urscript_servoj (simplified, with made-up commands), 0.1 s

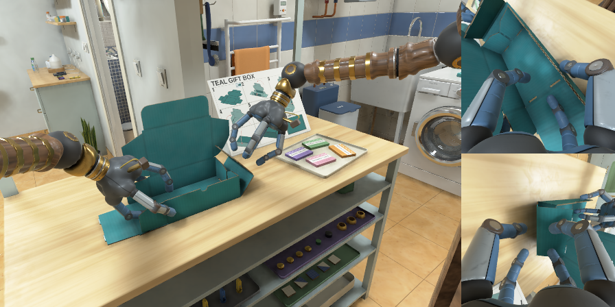R joints 70 45 -102 87 83 -63 -28, 609 -183 956, 3 64 -77, 73 51 45, 69, tips 0 -44 179, 44 0 179, 0 44 179, -44 0 179. L joints 57 47 -105 75 96 -54 7, 620 117 907, -2 -68 -73, -100 3 0, 145, tips 0 71 179, 35 0 179, 2 -94 182, -42 0 178. Torso joints 624. Base. Camera -68 329 1377, 75 -49 -44, -57 -82 -4
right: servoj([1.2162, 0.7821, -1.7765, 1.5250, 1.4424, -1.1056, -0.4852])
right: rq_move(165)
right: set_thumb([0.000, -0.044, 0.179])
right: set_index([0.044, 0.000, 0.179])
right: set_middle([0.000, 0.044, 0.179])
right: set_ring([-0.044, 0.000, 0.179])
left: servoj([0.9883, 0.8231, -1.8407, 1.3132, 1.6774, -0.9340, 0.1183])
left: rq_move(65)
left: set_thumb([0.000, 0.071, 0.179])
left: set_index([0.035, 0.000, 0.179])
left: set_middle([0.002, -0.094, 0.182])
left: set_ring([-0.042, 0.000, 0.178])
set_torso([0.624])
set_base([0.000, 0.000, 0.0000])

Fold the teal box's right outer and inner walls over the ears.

right: servoj([1.2306, 0.7256, -1.7367, 1.4203, 1.5561, -1.1188, -0.6593])
left: servoj([0.9880, 0.8109, -1.8316, 1.2946, 1.6953, -0.9407, 0.0923])
left: rq_move(85)
left: set_thumb([0.000, 0.067, 0.178])
left: set_middle([0.000, -0.088, 0.183])
left: set_ring([-0.051, 0.001, 0.179])
